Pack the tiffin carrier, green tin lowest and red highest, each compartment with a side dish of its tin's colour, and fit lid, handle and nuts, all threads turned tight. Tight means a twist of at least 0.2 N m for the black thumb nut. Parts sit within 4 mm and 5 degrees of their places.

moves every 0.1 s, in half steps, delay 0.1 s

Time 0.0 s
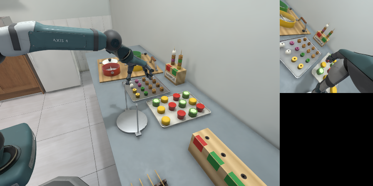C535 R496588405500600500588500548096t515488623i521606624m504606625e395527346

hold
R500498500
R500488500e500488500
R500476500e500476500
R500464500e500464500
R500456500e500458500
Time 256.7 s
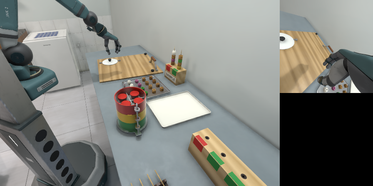C535 R453582488499600498581502558038t515520625i524573625m506573626e374475429

R458500612501474498500
R460500611500476500500
R460502611502478501500
R460502611503478499500
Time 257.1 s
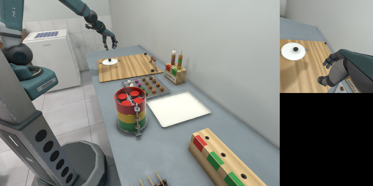C535 R445582510500600498570502572038t515520625i524573625m506573626e377477436

R461506609503480499500
R464514608500480500500
R465526604500482500500
R465542598503484499500
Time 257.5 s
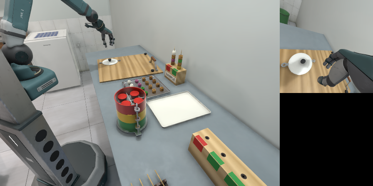C535 R438584532500600498558502581038t515520625i524573625m506573626e380481447

R468562586503486499500
R472578573503488499500
R481592555503492499500
R486596537503494499500
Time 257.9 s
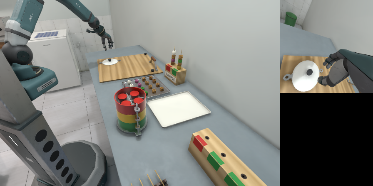C535 R432597549501600499550501587038t515520625i524573625m506573626e383490461

R492586521
R494570511
R499548504500500500500
R500530500
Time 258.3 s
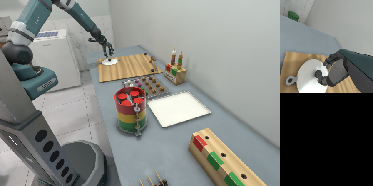C535 R431614553501600499548500588038t515520625i524573625m506573626e387499470

hold
hold
hold
R500500500
R500502500
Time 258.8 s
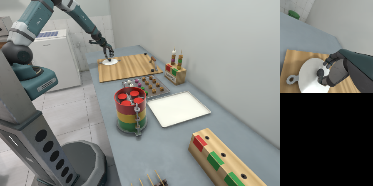C535 R431616553501600499548500588038t515520625i524573625m506573626e388501472

R500508500
R502514501
R503518499
R503520499
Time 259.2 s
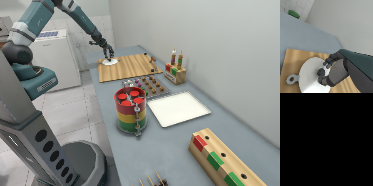C535 R431618553501600499548500588038t515520625i524573625m506573626e389502473

R501518498
R500512500
R500506500
hold
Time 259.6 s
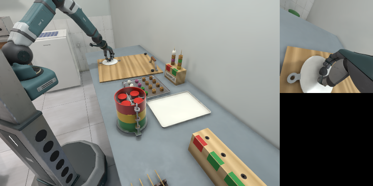C535 R431621553502600499548500588038t515520625i524573625m506573626e389504474

Rt500503500i500497500m500497500
Rt500506500i500495500m500494500
Ri500495500
Rt500505500i500495500m500494500
Rt500505500i500495500m500494500
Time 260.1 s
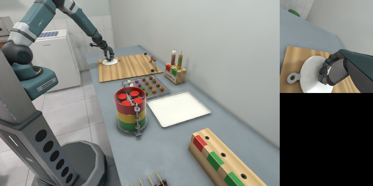C535 R431622553502600499548500588028t515525625i524569625m506568626e390504474

Rt500505500i500495500m500494500
Rt500500499i500494500m500499500
Rt500505498i500498499m500497498
Rt501511497i499496498m500495497
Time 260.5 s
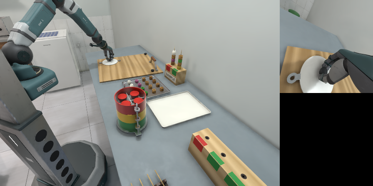C535 R431621553502600499548500588023t515526625i524564626m506564626e390504474

Rt501516496i499496498m500493497
R500500500t501513497m500495498
hold
Rm500494498
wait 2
R500484500
R500464500
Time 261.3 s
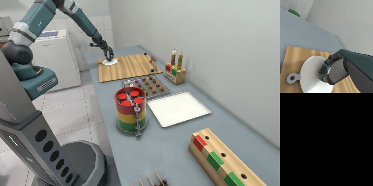C535 R431622553502600499548500588020t515528624i524564625m507564625e390504474

R500432500t501513497i499495499
R501406498
R502392494t501514496i499494498m499493497
R504390489500502500500t501515496i499492498m499492497
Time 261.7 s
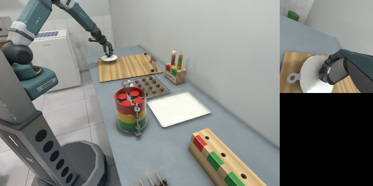C535 R431609552502600499548500588020t515529624i524565625m507564626e387498469

R508392479500504500500
R510396467500506500500
R516404453500508500500
R521414438500510500500
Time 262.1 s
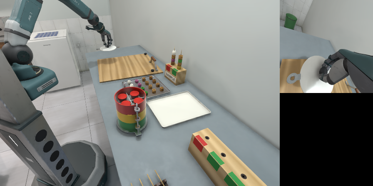C535 R433587548502600499550500586020t515529624i524564625m506563625e381487458

R527430423499514502500
R531444411499516502500
R534460404499518502500
R538474399500520500500
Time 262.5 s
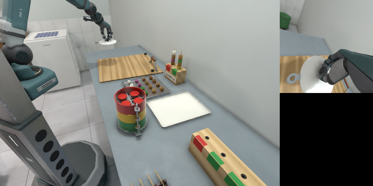C535 R437572533501600500558500581020t515529624i524564625m506563625e376479444

R539488395500520500500
R540494393500522500500
R540498393499524502500
R540500393499524502500
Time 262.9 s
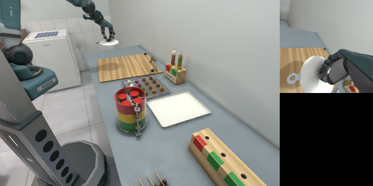C535 R445568512501600500570499572020t515529624i524564625m506563625e372475433

R541502391499524502500
R541500391500524500500
R543500392500526500500
R543500390500526500500
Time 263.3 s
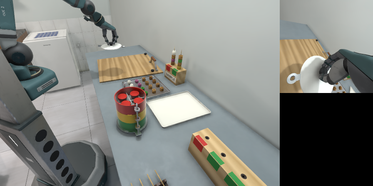C535 R451568494500600500580500560020t515529624i524564625m506563625e368473425

R545500391500528500500
R545502391499528502500
R545500391499528502500
R544500388500528500500
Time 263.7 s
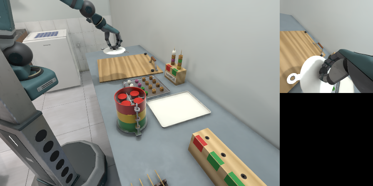C535 R460568470499600501591500541020t515529624i524564625m506563625e366472421

R542500388500528500500
R540500389500528500500
R536502387500528500500
R532502386500528500500
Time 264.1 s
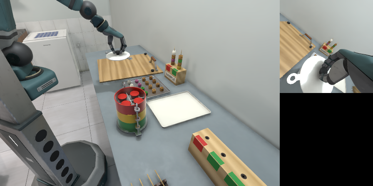C535 R468568448499600502598500522020t515529624i524564625m506563625e366472419

R527500384500528500500
R521500382500528500500
R515500382500528500500
R511500380500528500500
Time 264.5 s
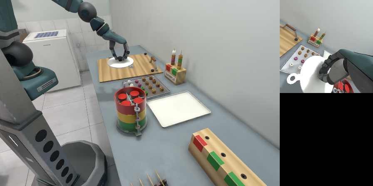C535 R473569426499600502600501502020t515529624i524564625m506563625e368472417

R507500381500528500500
R504500382500528500500
R501500383501528498500
R503500386501526498500
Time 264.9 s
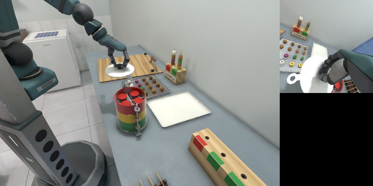C535 R474568403500600503598501481020t515529624i524564625m506563625e369473414

R502500398500522500500
R500502415500518500500
R499502440498512499500
R500498461498508499500
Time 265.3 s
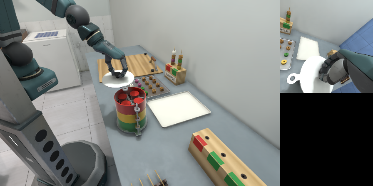C535 R475569383500600504594501465020t515529624i524564625m506563625e372473411

R499498480
R499500491
hold
hold
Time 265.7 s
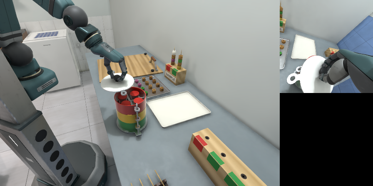C535 R475569378501600503593501462020t515529624i524564625m506563625e373474410

hold
B500500506
B500500518
B500500533
B500500546
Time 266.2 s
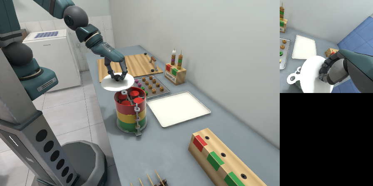C535 R475569380501600503593500464020t515529624i524564625m506563625e373474410

R499500502 B500500557
R501500503500500500500 B500500565
B500500572
R499498502 B500500577
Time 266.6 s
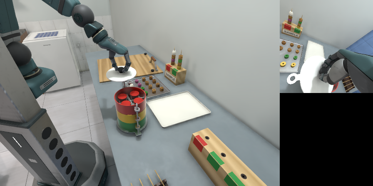C535 R477569400500600503598500479020t515529624i524564625m506563625e372474414

B500500579
B500500578
B500500575
Ri498492497m500493498 B500500570
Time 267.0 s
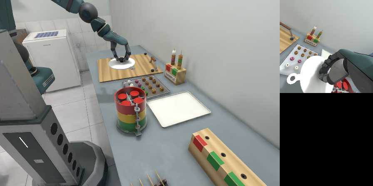C535 R474569429499600503600501502020t515529624i524564625m506563625e368474418

B500500561
B500500551
B500500540
R501500498 B500500528
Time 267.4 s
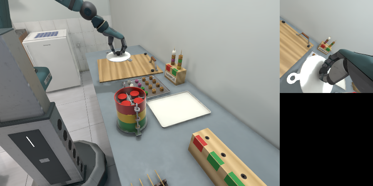C535 R467569451499600503598501520020t515529624i523564625m506563626e365474421

B500500514
R501498498 B506500503
B520500499
B534500499
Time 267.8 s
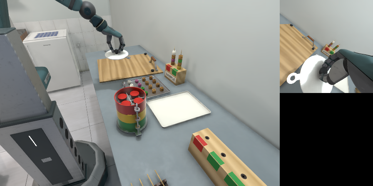C535 R464569457499600503597501525020t515529624i523564625m506563626e364474422

B540500499
B535500499
B520500499
B506500495
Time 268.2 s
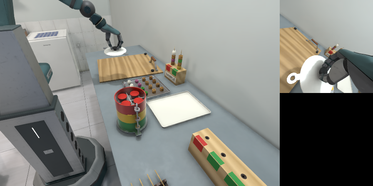C535 R460569471499600503597500525020t515529624i523564625m506563626e360474436

B499500486
B499500472
R499500502 B499500459
B500500446
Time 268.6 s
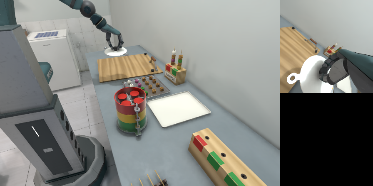C535 R462569468499600503598500521020t515529624i523564625m506563626e360474437

B500500437
B500500429
B500500425
R501498498 B500500422
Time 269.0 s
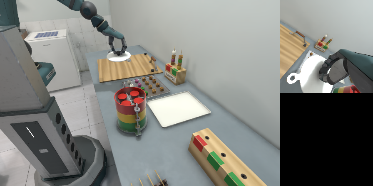C535 R469569446499600503600501503020t515529624i523564625m506563626e363474434

B500500422
B500500424
R500500500 B500500428
B500500434
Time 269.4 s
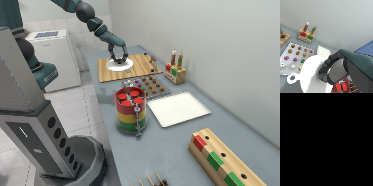C535 R472569418500600503598501481020t515529624i523564625m506563626e367474430

B500500444
B500500455
R499498502 B500500468
B500500481
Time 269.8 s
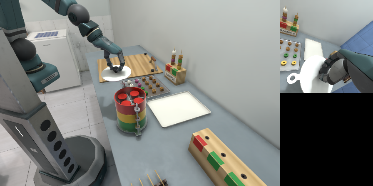C535 R471569397501600503594501465020t515529624i523564625m506563626e368474426

hold
R499500502
hold
R500498500
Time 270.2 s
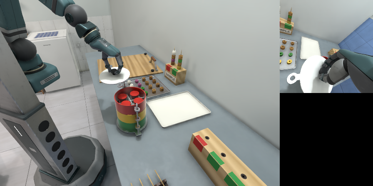C535 R470569393501600503592501462020t515529624i523564625m506563626e369474425

hold
hold
hold
R511502489
R525508473498502499500
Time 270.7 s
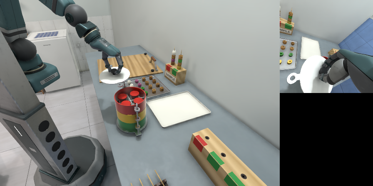C535 R470569393501600503592501462020t515529624i523564625m506563626e368474425

R546516451497502501500
R560520437496502500500
R561520435
R551518444496502499500
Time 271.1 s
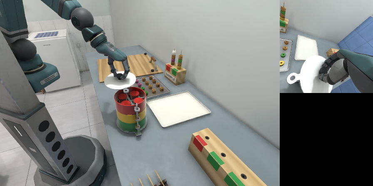C535 R478572384500600501592501461020t515529624i523564625m506563626e378477421

R534512460
R521506474496500499500
R509500488
R503500497
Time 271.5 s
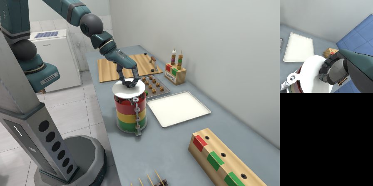C535 R486575375500600499592500460020t515529624i523564625m506563626e387481416

R500498500
hold
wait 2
R499502502
R499506502
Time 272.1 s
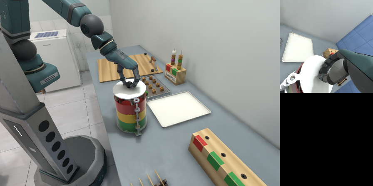C535 R487575375501600499592499460020t515529624i523564625m506563626e387481416

R499508502
R499508502
hold
R500500500500502500500
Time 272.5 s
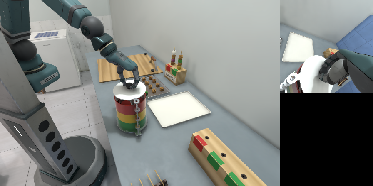C535 R487576375501600499592499460020t515529624i523564625m506563626e388482415

hold
hold
R500506500500500500500
R500512500
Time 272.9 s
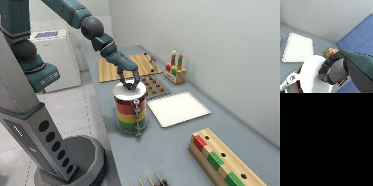C535 R487576375501600499591499459020t515529624i523564625m506563626e388482415

R500516500
R500516500
R500516500
R500514500
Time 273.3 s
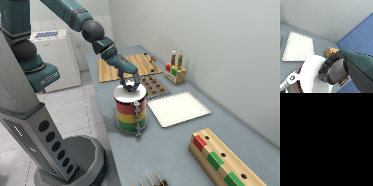C535 R487579375501600499591499459020t515529624i523564625m506563626e389482415

R500508500
hold
hold
R500502500
R500508500
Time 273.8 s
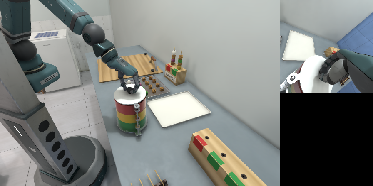C535 R487582375501600499591499459020t515529624i523564625m506563626e390483414

R500510500m500492497
R499510502t501512497i499494499m500494498
R499506502t500504499i500498499m500498499
Rt500499500i500501500m500501500
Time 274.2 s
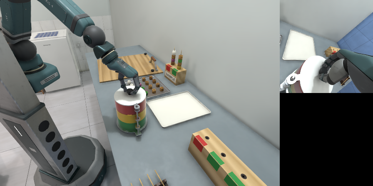C535 R487583375501600499591499459020t515529624i523564625m506563626e391483414

R498502499t500497500i500503500m500503500
Rt500495500i500505500m500505500
Rt500493500i500508500m500509500
Rt500496500i500505500m500507500
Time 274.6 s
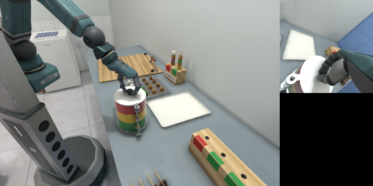C535 R487584375501600499591499459028t515524624i524568625m506568626e391484414

Ri500502500m500503499
hold
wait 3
R502484505
R503470514500498500500t500502500
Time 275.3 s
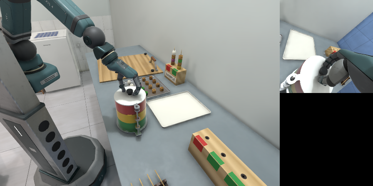C535 R487584375501600499591499459036t515521624i524572625m506572625e391484414

R510468540502494501500t501506499i500498500m500498500
R516476570503490499500t500501500i500501500m500501500
R523488592503486499500t501506499i500498500m500498500
R526496606503484499500t500499500i500501500m500501500
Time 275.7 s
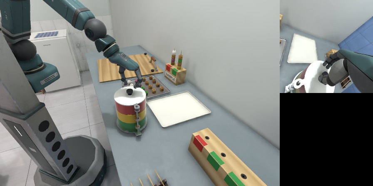C535 R489578383501600500593499463031t515525624i524571625m506571625e389482417

R529500611504482500500t500504500i500497500m500498500
R528500613504482500500t500497500i500499500m500499500
R528500613504482500500
R528500613505484498500t500497500
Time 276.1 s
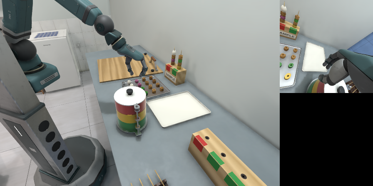C535 R494578404501600503597499475028t515526624i524570625m506570625e390481423

R528500613505484498500
R528500613504484500500
R527500615504484500500
R529500616504484500500
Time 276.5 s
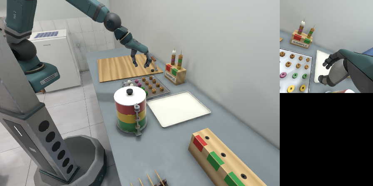C535 R500578427501600505599499487031t515524624i524570625m506570625e393483429

R527500615504484500500
R528500613504484500500
R526500612504486500500
R526500612504486500500
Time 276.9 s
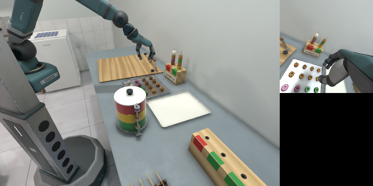C535 R506578450501600508600500498031t515524624i524570625m506570625e398486436

R526500612504486500500
R528500613504486500500
R528500613504488500500
R526500612504488500500
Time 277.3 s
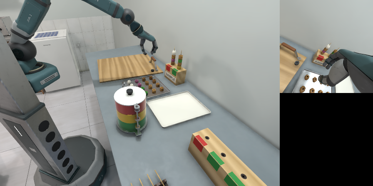C535 R512578473499599511600500508031t515524624i524570625m506570625e404491444

R526500612504488500500
R526500612504490500500
R526506612504490500500
R525514610504490500500
